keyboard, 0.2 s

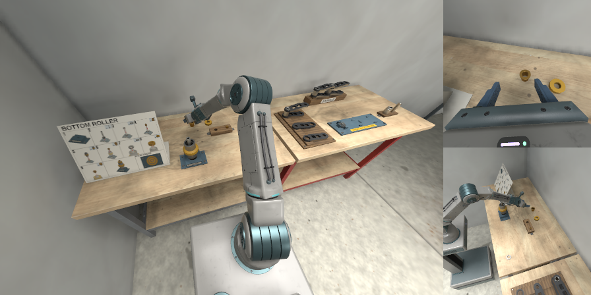R -190 575 744, -44 66 61, 82 0 58, 74. Base. Camera 699, 0 75 66, 100 0 0

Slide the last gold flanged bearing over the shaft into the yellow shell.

> a3 f18 w32 i1 j1 x3
